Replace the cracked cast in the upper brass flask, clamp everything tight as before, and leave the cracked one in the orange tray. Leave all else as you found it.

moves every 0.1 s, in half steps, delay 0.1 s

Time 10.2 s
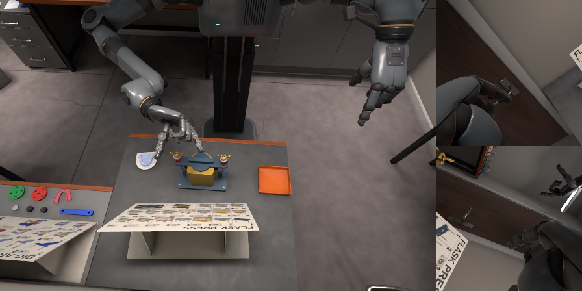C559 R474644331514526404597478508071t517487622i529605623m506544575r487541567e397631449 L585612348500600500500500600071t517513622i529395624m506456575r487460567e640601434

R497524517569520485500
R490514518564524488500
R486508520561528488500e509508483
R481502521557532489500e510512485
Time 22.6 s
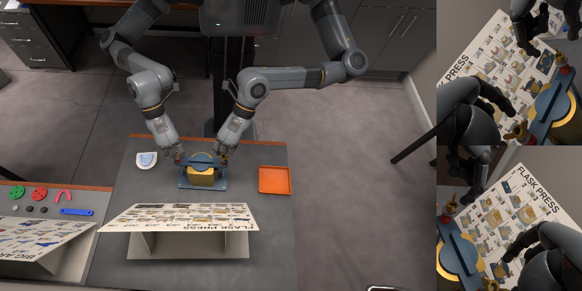C559 R464671349500600500545500411032t517513623i526579625m506544575r487541567e407646444 L506673350500600501555500583032t517487623i527421625m506456575r487460567e602637405

L496500484
L503500497
hold
hold
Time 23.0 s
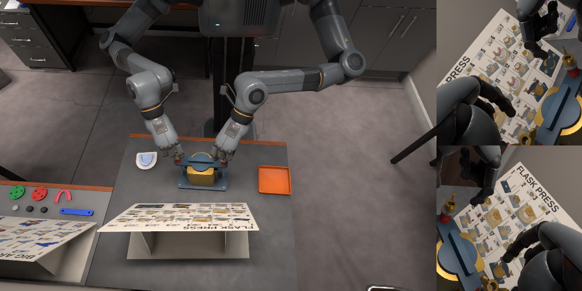C559 R464671349500600500545500411032t517513623i526579625m506544575r487541567e407646444 L505673347500600501555500583032t517487623i527421625m506456575r487460567e601636404

hold
hold
R499502499
L500500500
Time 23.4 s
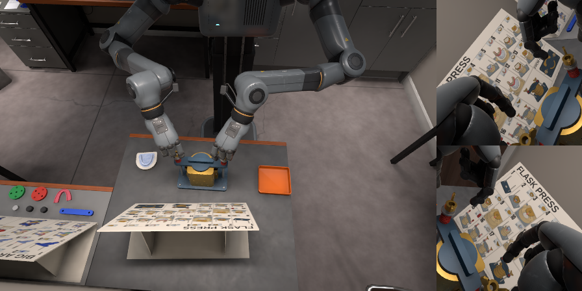C559 R464671349500600500545500411032t517513623i526579625m506544575r487541567e407646444 L505673347500600500555500583032t517487623i527421625m506456575r487460567e601637404

hold
hold
hold
R500508500t500503500i500497500 L500502500500496500500t500498500i500503500
R500518500500502500500t500505500i500495500 L500506500500492500500t500496500i500505500
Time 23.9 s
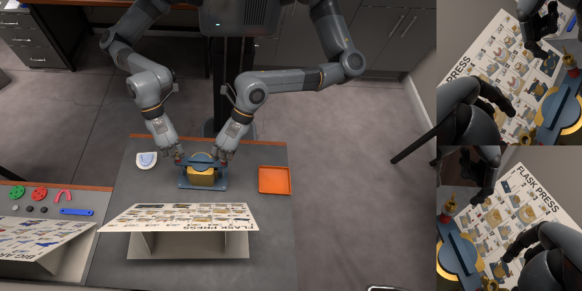C559 R464671349500600500545500411032t517513623i526579625m506544575r487541567e407646444 L505673347500600500555500583032t517487623i527421625m506456575r487460567e601637404

R500526500 L500510500500484500500
R500530500t500504500i500496500 L501512501499480499500t500496500i500505500e492506500
R499530501t500504500i500496500 L500520503499484499500t500496500i500505500
R500522500i500496500 L499526501500490500500i500506500
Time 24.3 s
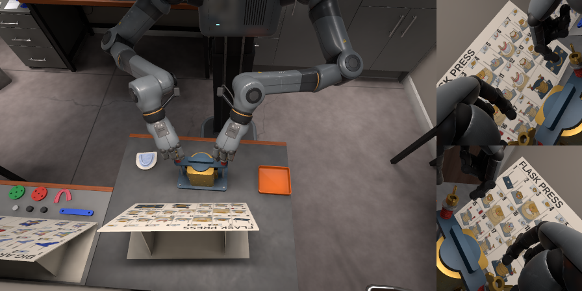C559 R464676349500600500544500410025t517518624i526574625m506544575r487541567e407648445 L505675347500600500546500589025t517483623i526426625m506456575r487460567e600638405

R500510500t500504500i500496500 L500528500500494500500t500496500i500506500
Rt500504500i500496500 L501524499t500496500i500506500
R501500501t500504500i500496500 L501516501t500496500i500506500
Rt500504500i500496500 Lt500496500i500506500
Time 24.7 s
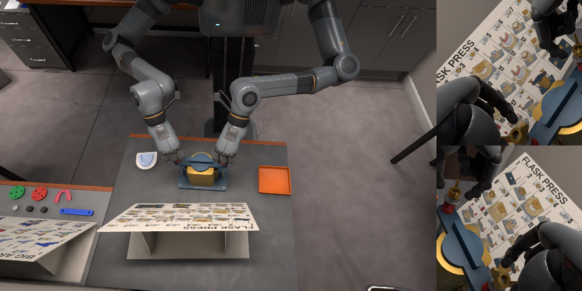C559 R463679349500600500544500410018t517522624i526570625m506544575r487541567e408649446 L505680347500600500541500591018t517479624i525433625m506456575r487460567e599640406

Rt500504500i500496500 Lt500496500i500506500
Rt500504500i500496500 Lt500496500i500506500
Rt500504500i500496500 Lt500496500i500501500
R500500500t500504500i500496500 L500500500t500496500
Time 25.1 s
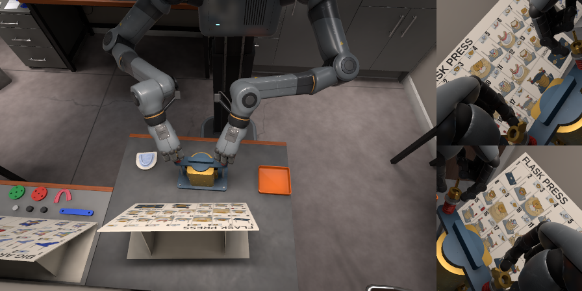C559 R464679349500600500544500410011t517527624i525565625m506544575r487541567e408649446 L505681348500600500542500591010t517474624i525438626m506456575r487460567e599641406

Rt500504500i500496500 Lt500495500i500500499
Rt500502500i500495500 Lt500495500
Rt500503499i500497499 Lt500498499i500506498r500500499
Rt500507498i499494498m500500497r500500497 Lt500495498i499510497m500500497r500500497
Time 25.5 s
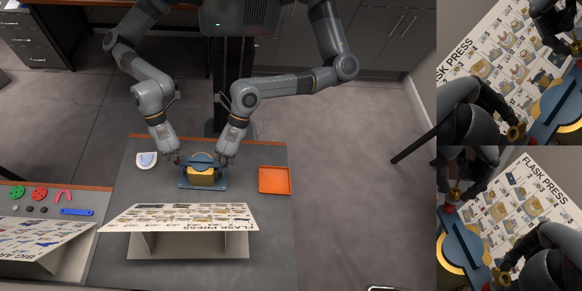C559 R464679349500600500544500410007t517529624i525562625m506544575r487541567e408649446 L505681348500600500542500591007t517470624i525438625m506456575r487460567e599641406

Rt501508497i500494497 Lt501494498i499511497
Rt501509498i499492498m500500497r500500497 Lm500500497r500500497
Rm500500497r500500497 Lm500500497r500500497
Rm500500497r500500497 Lm500500497r500500497
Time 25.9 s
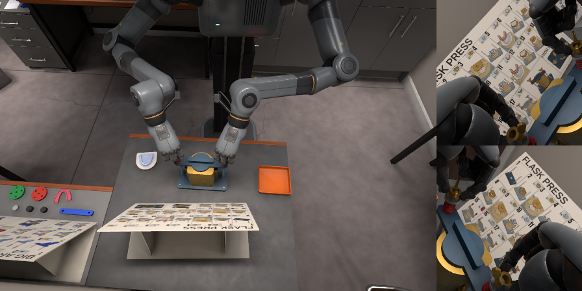C559 R464680349500600500544500410006t517530623i525561625m506544572r487541564e408649446 L505681348500600500542500591006t516470623i525440625m506456572r487460564e599641406

Rm500500497r500500497 Lm500500497r500500497
R501498501
Rm500500497r500500497 Lm500500497r500500497
hold
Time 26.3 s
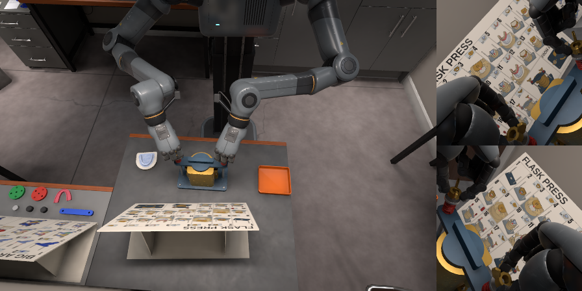C559 R464679349500600500544500410006t516531623i525561625m506544569r487541561e408649446 L505681348500600500542500591006t516471623i525440625m506456569r487460561e599641406

hold
R500486500t502508498i499492497m500500497r500501498 L501488501m500500497r500499498
R499474499 L501476501
R489470497 L511470500500502500500
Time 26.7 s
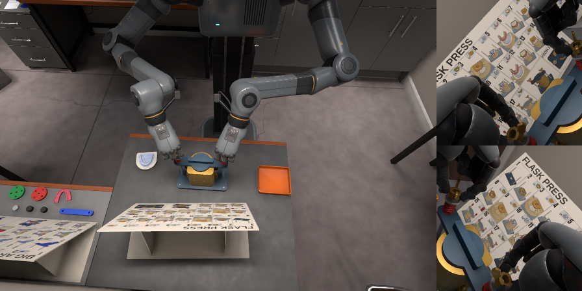C559 R464678349500600500544500410005t516531623i525561625m506544566r487541558e408648446 L505680348500600500542500591006t516471623i525440625m506456566r487460558e599641406

R475474494m500501499r500501499 L524474502500506500500t502493498m500499499r500499499
R451488487 L545484498500510500500
R430504479 L559500498501514499500
R422528478 L561526496501514499500
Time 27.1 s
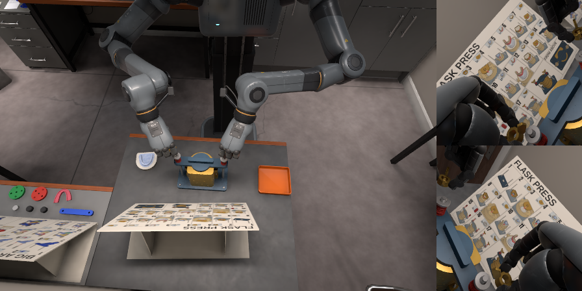C559 R458674347500600500544500410006t516531623i525560625m506545564r486542556e405645446 L510675347500600500545500589006t517471623i525441625m506456564r487458557e604638407

R424550479 L550548496500512500500e542500529
R428564481 L534570498e525512526
R431566481 L518584499500504500500
R432570482 L510592499
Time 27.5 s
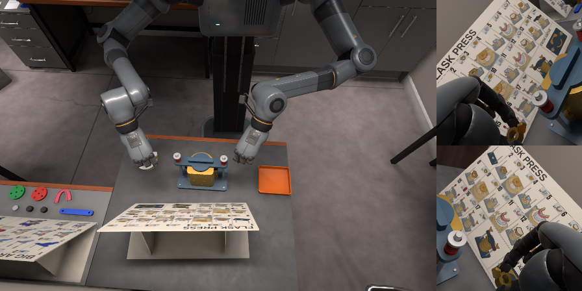C559 R441683342500600500544500410006t516531623i525560625m506545564r486542556e404644448 L521685347500600500553500585006t517471623i525441625m506455564r487458557e613639413

R434570484499498501500 L510592499500502500500
R435568482 L513592499
R435568482 L513592499500502500500
R437568481500500500500 L508586500
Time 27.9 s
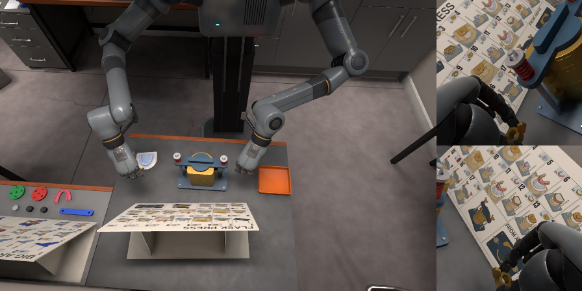C559 R426698338500600500545500411006t516531623i525560625m506545564r486542556e405646448 L524705347501600500554499584006t517471623i525441625m506455564r487458557e611646417

R438568482 L506576500
R448566484 L503562500499500501500e486518508
R459564490 L503548500
R479558496 L503534500
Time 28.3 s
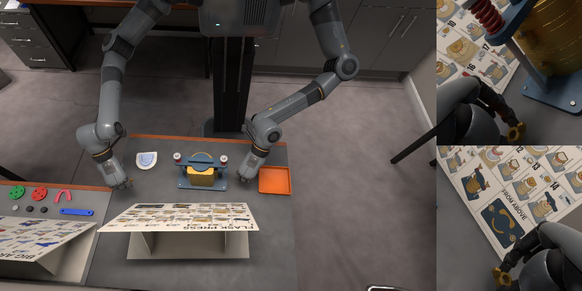C559 R413713334500600500545500411006t516531623i525560625m506545564r486542556e409648441 L525722347501600500555499583006t517471623i525441625m506455564r487458557e608651420

R494550500 L501522501
R500534500 L500510503
R500522500t503508498 L501504501
R500510500
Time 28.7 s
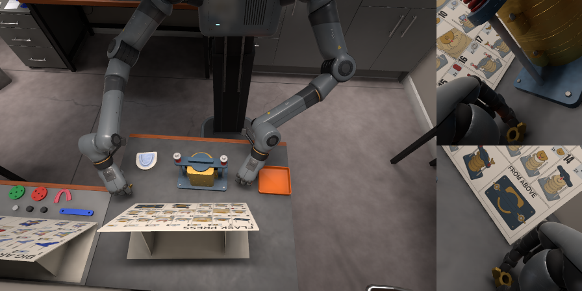C559 R410724334500600500545500411006t516531623i525560625m506545564r486542556e413651437 L525726347500600500555500583006t517471623i525441625m506455564r487458557e606653421

hold
hold
Rt501504499i499496499 Lt501496499i500503499
Rt500501500i500500501 L500502500t500499500i500499500
R500502500t500499500i500501500 Lt500501500
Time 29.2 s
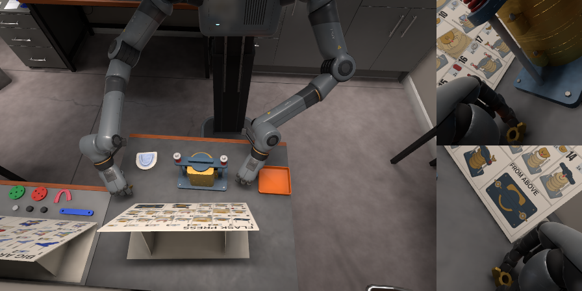C559 R410725334500600500545500411006t517530623i525560625m506545564r486542556e414651437 L525726347500600500555500583006t517471623i525441625m506455564r487458557e606653421

R500500500t500498500i500502500 L500498500t500502500i500498500
R500492500t500498500i500503500 L500490500t500503500i500498500
R499480501t500498500i500503500 L500478500t500503500i500497500
R493466501t500494500i501508500m500499504r500499504 L500470500t500506500i501492500m500501504r500501504
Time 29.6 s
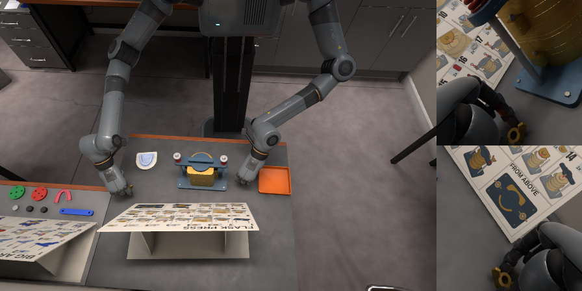C559 R410724334500600500545500411010t517528624i525562625m506545564r486542556e413651438 L525726347500600500555500583010t517473623i525439625m506455564r487458557e606653421

R486464503t500495500m500500506r500498506 L501472501t501504500i501492500m500501507r500502506
R479480501m500500506r500497507 L501482501t500502500m500502508r500502506
R476500501m500500506r500499506 Lm500500506r500500506
R483504500m500499505r500500504 Lm500500504r500500504
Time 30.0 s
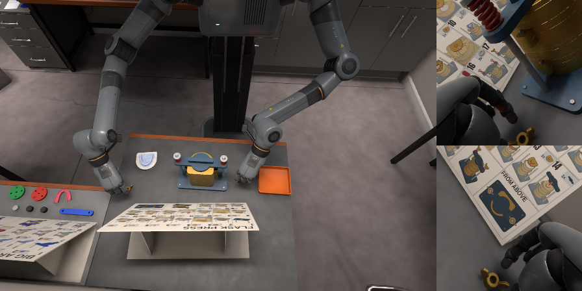C559 R407718334500600500545500411018t516523624i526570625m506545569r487540562e411649439 L525720347500600500555500584018t517478623i526431625m506457570r487460562e608651420

R494502500m500499504r500501503 Lm500499503r500500503
hold
Rm500500501r500500501 Lr500500501
hold
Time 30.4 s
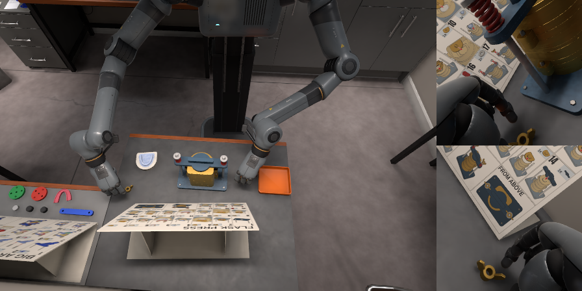C559 R405719334500600500545500411018t516522624i526570625m506544574r487541566e411648438 L525720347500600500555500584018t517478623i526430625m506456574r487460566e608651420

hold
R500502500
hold
hold
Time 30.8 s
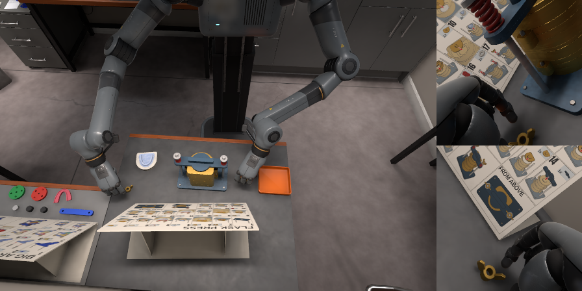C559 R405719334500600500545500411018t516522624i526570625m506544574r487540567e411648438 L525720347500600500555500584018t517478623i526430625m506456575r487460567e608651420

R500500500
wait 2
Rt500499500i500502500m500500501
Rt500492501i501511502m500501512
Rt500479501i502523501m500510531
Rt500470499i503527499m500538546
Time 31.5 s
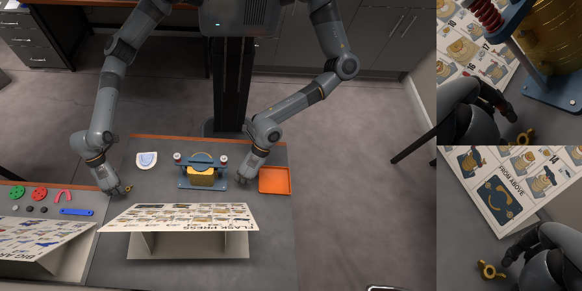C559 R405719334500600500545500411021t516521624i526573626m506544577r487540567e411648438 L525720347500600500555500584018t517478623i526430625m506456575r487460567e608651420

Rt501475498i502525496m500560537
Rt501483497m500546520
Rm500527502
Rt500496499i500502500m500512499
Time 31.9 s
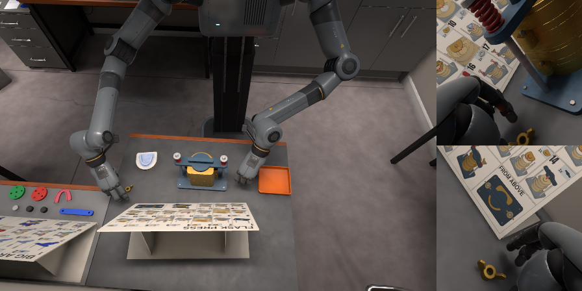C559 R405719334500600500545500411092t517491623i529604624m506595625r487540567e411648438 L525720347500600500555500584018t517478623i526430625m506456575r487460567e608651420

Ri500501500
hold
hold
R511494506500502500500t500505501i500496501m500493500
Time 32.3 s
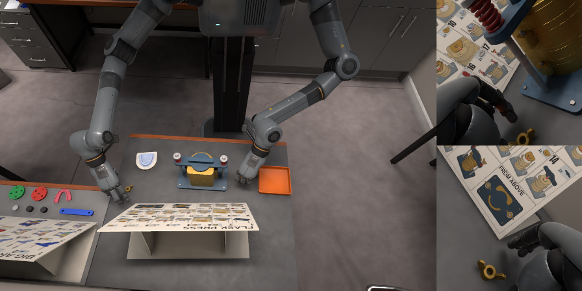C559 R405719334500600500545500411096t517487622i529605624m506606624r487540567e411648438 L525720347500600500555500584018t517478623i526430625m506456575r487460567e608651420

R527486513500504500500t500510501i499492500m500487500
R549474522500510500500t500510501i499490500m500487500
R569464531500514500500t500512500i499491499m500488500
R582458538500514500500t500514500i499491499m500488500
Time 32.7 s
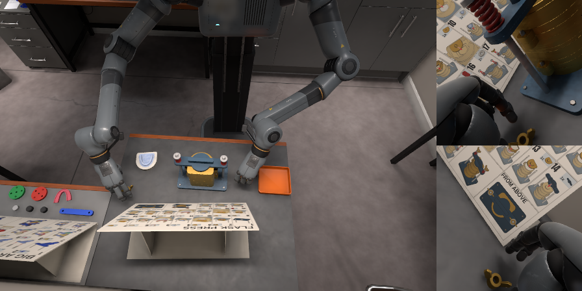C559 R411716336500600500541500409083t517496623i528595625m506596624r487540567e409649444 L525720347500600500555500584018t517478623i526430625m506456575r487460567e608651420

R586454536500516500500t500514500i499489500m500488500
R589454536499516499500t500514500i499488500m500488500
R589456536499516499500t500506500i499492500m500494500e516526540
R589456536500516500500t500507500i500497500r500500499
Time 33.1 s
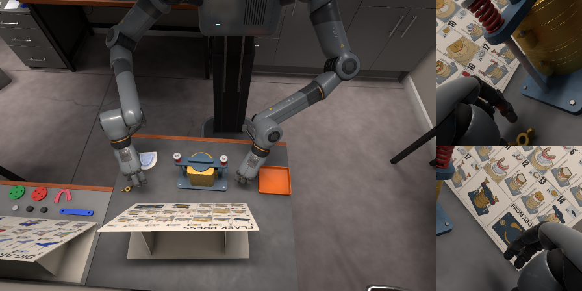C559 R429706344500600499531499405054t517511623i527583625m506581624r487540567e408651455 L525720347500600500555500584018t517478623i526430625m506456575r487460567e608651420

R589454534500518500500t500499500i500498500m500498500r500499500
R590454527500518500500t500503500i500496500m500496500r500500501
R593452518500516500500t500503500i500497500m500498500r500500501
R593450504500516500500t501515498i499493499m500493498r500501498
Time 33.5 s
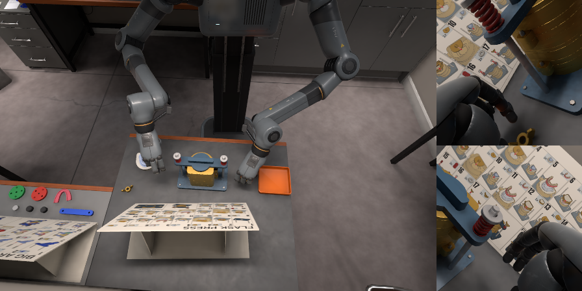C559 R451695352499600498516498401045t517516623i526577625m506576624r487540567e415659459 L525720347500600500555500584018t517478623i526430625m506456575r487460567e608651420

R593450493500518500500t499500500i500499500m500499500r500500499
R602450487500516497500t500506499i499493499m500496499r500500499
R595450483500516500500t499494501i500501500m500502501r500500501
R582458484500514500500r500500501
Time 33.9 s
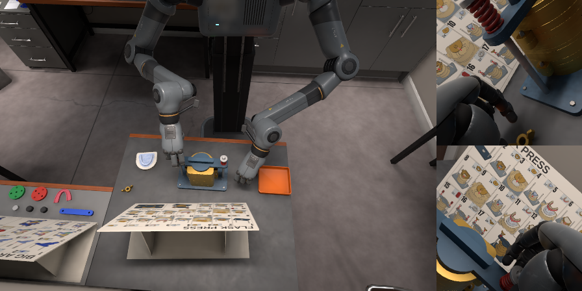C559 R469686351500600498504498400036t517522623i526574624m506573624r487540566e423664450 L525720347500600500555500583018t517478623i526430625m506456575r487460567e608651420

R564470485500512500500
R541492491
R523510495500504500500
R508512500 L497500500
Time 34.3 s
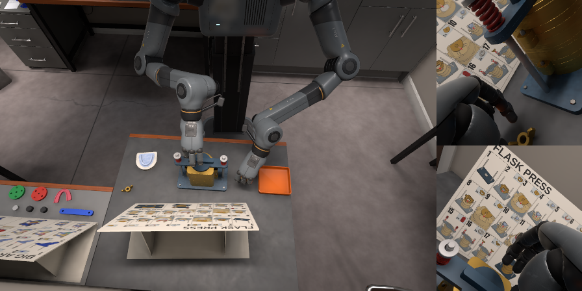C559 R483680348500600498495498400040t517519623i526575624m506575624r487540567e432666439 L525720347500600500555500584018t517478623i526430625m506456575r487460567e608651420

hold
hold
L501498501
R501500499
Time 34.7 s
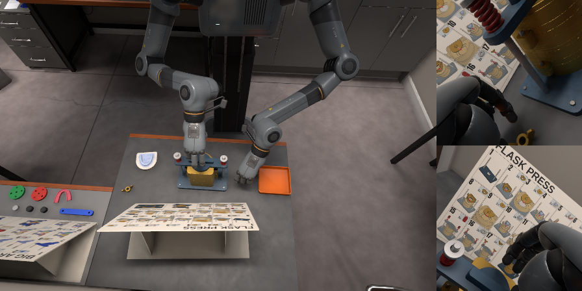C559 R484681348499600498494498400040t517518624i526575624m506575624r487540567e433666439 L525720347500600500555500584018t517478623i526430625m506456575r487460567e608651420

hold
R500500500t500503500i500498500m500498500
R500508500t500505500i500496500m500496500
R499516499t500505500m500496500
